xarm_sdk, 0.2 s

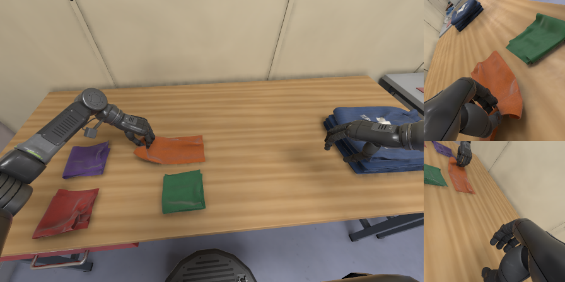R 349 -400 972, 14 12 -98, 75 64 18, 41, tips 14 19 124, 21 75 125, 4 75 126, -13 76 122, -28 78 109. L 532 205 850, 0 2 -100, 1 100 2, 0, tips 17 -44 122, 21 -59 126, 4 -57 125, -13 -53 122, -28 -55 110. Base. Head -6 49. Camera 85 -9 1388, 63 -7 -77, -10 -99 0
right.set_servo_cartesian([349.3, -399.8, 971.8, 169.6, 0.0, 130.4])
right.set_gripper_position(364)
right.move_thumb(14.5, 18.9, 124.2)
right.move_index(21.0, 74.7, 125.4)
right.move_middle(3.7, 75.4, 125.6)
right.move_ring(-12.9, 76.0, 121.6)
right.move_little(-27.9, 77.9, 109.3)
left.set_servo_cartesian([531.6, 204.6, 849.8, 178.8, 0.1, 179.2])
left.set_gripper_position(0)
left.move_thumb(17.4, -44.1, 121.6)
left.move_index(20.6, -59.3, 125.7)
left.move_middle(3.6, -57.1, 124.6)
left.move_ring(-12.7, -52.7, 122.0)
left.move_little(-27.7, -54.6, 109.6)
base.move(0.0, 0.0, 0.0)
head.move(-5.8, 48.6)

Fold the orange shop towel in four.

right.set_servo_cartesian([349.3, -399.7, 971.7, 169.6, 0.0, 130.4])
right.set_gripper_position(363)
right.move_thumb(14.6, 19.1, 124.3)
right.move_index(20.9, 73.9, 125.3)
right.move_middle(3.7, 75.0, 125.5)
right.move_ring(-12.9, 75.2, 121.6)
right.move_little(-27.8, 77.2, 109.3)
left.set_servo_cartesian([531.4, 198.1, 858.1, 177.5, -0.1, 179.2])
left.move_thumb(17.3, -58.0, 115.5)
left.move_index(20.1, -46.1, 120.5)
left.move_middle(4.2, -52.5, 122.3)
left.move_ring(-12.7, -53.0, 122.0)
left.move_little(-27.6, -55.0, 109.6)
base.move(0.0, -0.1, 0.0)
